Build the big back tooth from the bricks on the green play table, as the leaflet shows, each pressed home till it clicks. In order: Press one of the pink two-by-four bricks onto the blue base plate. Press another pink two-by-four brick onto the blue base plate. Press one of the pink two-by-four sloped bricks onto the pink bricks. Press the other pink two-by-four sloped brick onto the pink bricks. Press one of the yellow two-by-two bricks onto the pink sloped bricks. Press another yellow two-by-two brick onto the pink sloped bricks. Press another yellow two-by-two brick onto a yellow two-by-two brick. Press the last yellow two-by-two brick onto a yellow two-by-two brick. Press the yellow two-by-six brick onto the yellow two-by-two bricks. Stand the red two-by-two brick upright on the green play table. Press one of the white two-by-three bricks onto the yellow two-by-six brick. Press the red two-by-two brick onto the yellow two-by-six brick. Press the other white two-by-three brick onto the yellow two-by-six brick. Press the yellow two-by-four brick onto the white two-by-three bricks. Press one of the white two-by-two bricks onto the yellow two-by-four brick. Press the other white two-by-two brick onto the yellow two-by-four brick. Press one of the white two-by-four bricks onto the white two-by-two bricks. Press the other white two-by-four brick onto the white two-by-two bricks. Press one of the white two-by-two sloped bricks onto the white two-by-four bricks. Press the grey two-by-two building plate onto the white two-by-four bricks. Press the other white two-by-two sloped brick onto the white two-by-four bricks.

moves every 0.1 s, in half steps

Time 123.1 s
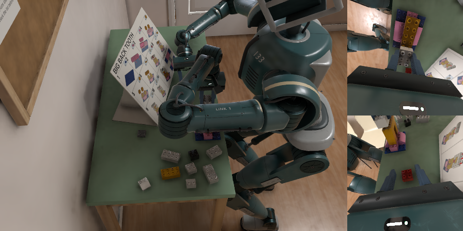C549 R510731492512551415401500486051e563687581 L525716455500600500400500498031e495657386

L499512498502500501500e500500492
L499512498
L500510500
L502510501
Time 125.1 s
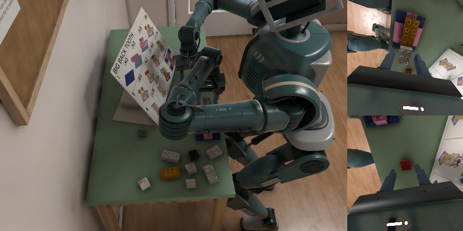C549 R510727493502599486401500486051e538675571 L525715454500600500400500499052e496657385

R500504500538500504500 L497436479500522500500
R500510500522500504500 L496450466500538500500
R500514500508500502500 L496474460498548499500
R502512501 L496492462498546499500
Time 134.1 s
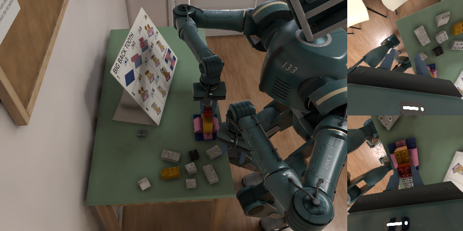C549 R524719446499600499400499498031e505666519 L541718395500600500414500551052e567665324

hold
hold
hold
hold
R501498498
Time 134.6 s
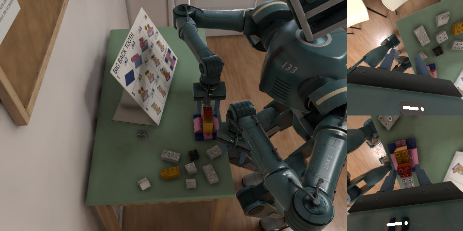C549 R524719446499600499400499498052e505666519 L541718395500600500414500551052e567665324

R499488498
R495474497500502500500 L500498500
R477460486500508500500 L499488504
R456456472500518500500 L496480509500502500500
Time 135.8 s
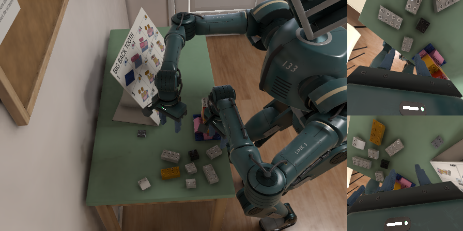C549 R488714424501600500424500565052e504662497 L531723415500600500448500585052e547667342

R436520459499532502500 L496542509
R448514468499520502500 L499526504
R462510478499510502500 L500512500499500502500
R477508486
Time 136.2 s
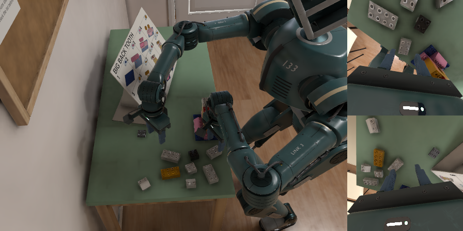C549 R477717417501600500436500577052e506663486 L530729416500600500449500586052e546671343

R489504493
L500500500
hold
hold
R498500499 L502522499
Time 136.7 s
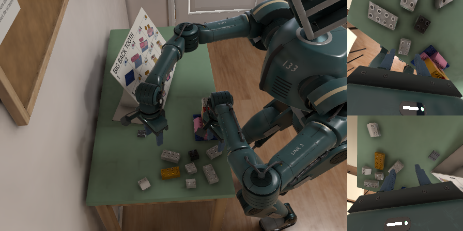C549 R476717416500600500436500577052e506663484 L530729416500600500449500586052e546671343

L506542500
L507550498501500498500
L504544499501500498468
L502530499
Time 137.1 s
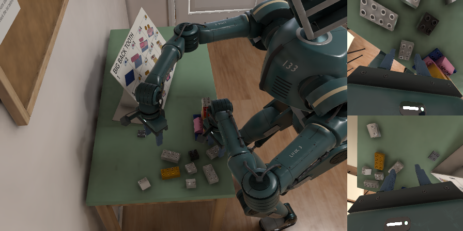C549 R475717416500600500436500577052e506663484 L531738416501600500449500586049e547676343

L500514500
L500504500
L500502500
hold
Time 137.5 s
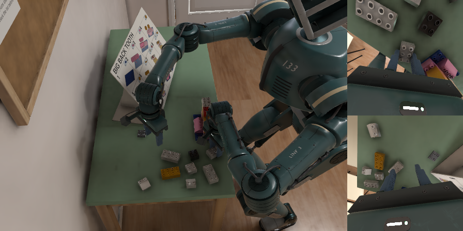C549 R475717416500600500436500577052e506663484 L531740416501600500449500586031e547677343

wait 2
L500490500
L500474500
L499446502
L498422506500498500500
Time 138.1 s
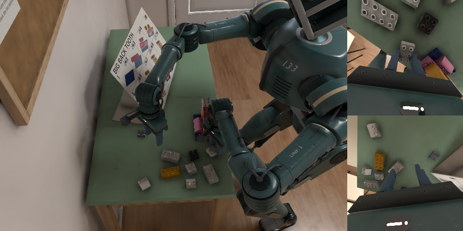C549 R475717416500600500436500577052e506663484 L531734416501600500449500586031e547674343

L496402514500486500500
L494394521500470500500e481440518
Re498502499 L492408529500454500500e478442527
L491432533500442500500
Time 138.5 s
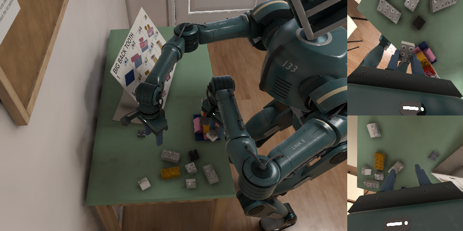C549 R475717416500600500436500577052e506664484 L530714420500600500433500574031e543663346

L491456535500436500500
L489468534500434500500
L489482534500434500500
L489488534500434500500
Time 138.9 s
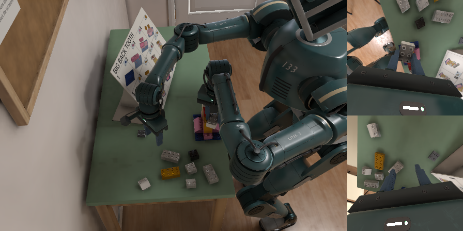C549 R475717416500600500436500577052e506664484 L528707427500600500407500536031e539658353

L491500535500440500500
L491512533502450501500
L493530527502466501500
L493542519500482500500e491512518
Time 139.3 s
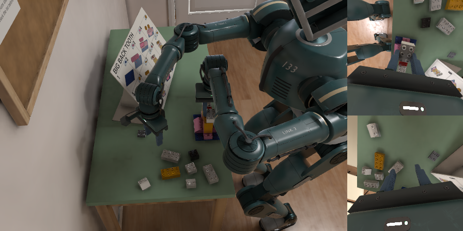C549 R475717416500600500436500577052e506664484 L526709434500600500400500501031e536658359

L497540510
L499526504
L500516500
L500508500
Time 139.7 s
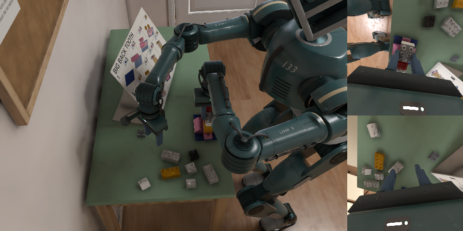C549 R475717416500600500436500577052e506664484 L526715435500600500400500498031e535661361

L500504500
hold
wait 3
L497502510499498502500
L497504518
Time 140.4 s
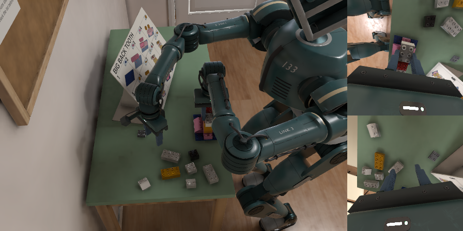C549 R475717416500600500436500577052e506664484 L526716436500600500400500498031e535661361

L499508518
L500512508
L499512502
L500510500
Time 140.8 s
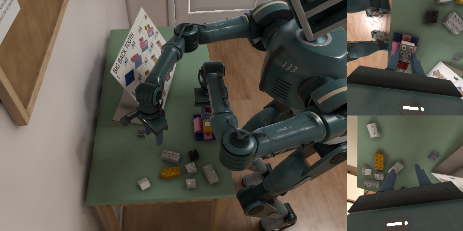C549 R475717416500600500436500577052e506664484 L525718438500600500400500497031e534662364

L500508500
L501512498
L501518498
L501520498499500498500
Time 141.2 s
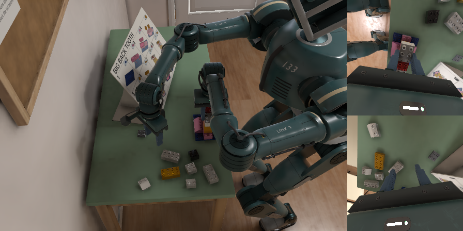C549 R475717416500600500436500577052e506664484 L525719438499600500400499497031e534663363

L501518498
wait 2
L501514498
L501510498
R500500500 L501506498
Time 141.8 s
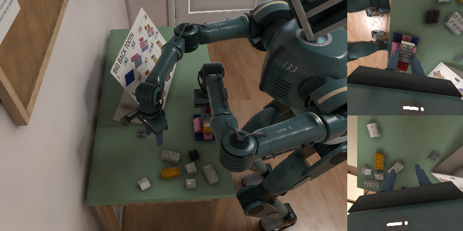C549 R475717416500600500436500577052e506664484 L525719438500600500400500497031e534663363

L500504500498500501521
hold
hold
L501500498500500500500
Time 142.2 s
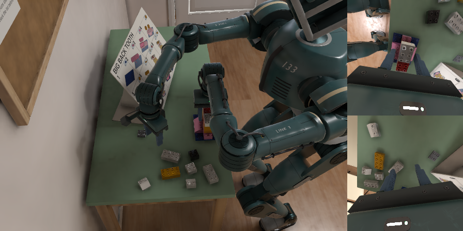C549 R475717416500600500436500577052e506664484 L525720438500600499400500498052e534663364

hold
hold
R500498500
R501490498
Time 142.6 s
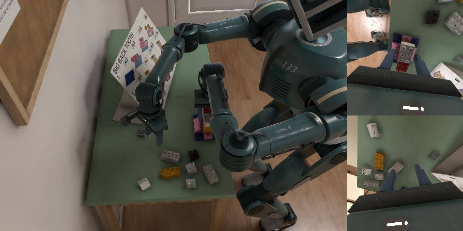C549 R475717416500600500436500577052e506664484 L525720438500600500400500497052e534663364

R504480493500504500500 L500498500
R517478473500516500500 L500488500
R531484454500530500500 L501476496
R541502438502546501500 L507460479500496500500
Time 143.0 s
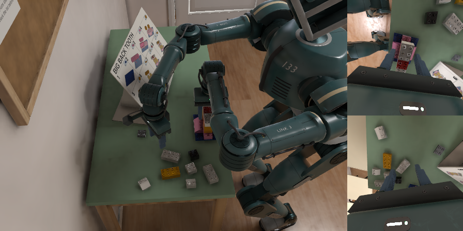C549 R480713409500600500448500586052e507662480 L526716437500600499400500497052e534662363

R544520433502554501500 L515454456500490500500
R544538433500550500500 L527468428500478500500
R537546444500542500500 L535490406500468500500
R527552461500526500500 L538510394501462498500e567506395
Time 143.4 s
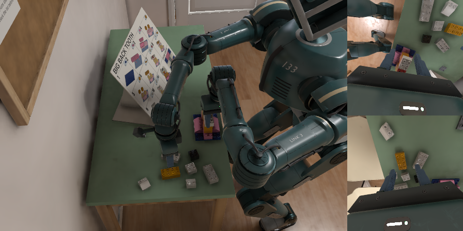C549 R488721396500600500480500598052e512665468 L532711421499600500402499480052e541659350

R517552475 L538520394501462498500e579506396
R507540489 L536524402500466500500
R503526497 L533522413500472500500
R498510499 L526518430500480500500
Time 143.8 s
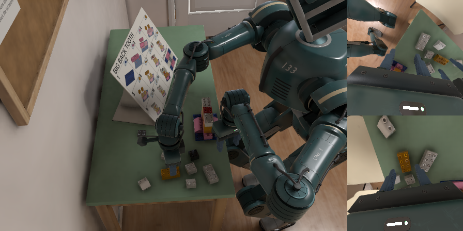C549 R490729394500600500482500598052e514669465 L539715402499600501409500458052e558661331

R500506500 L520516447499488498500
L513512464499494498500
R499500502500502500500 L508508477
L503504488
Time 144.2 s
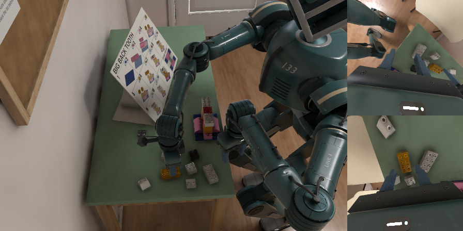C549 R490729394500600500482500598052e514670465 L542718395500600500411500454052e567663324

hold
hold
hold
R496520499
R494540498
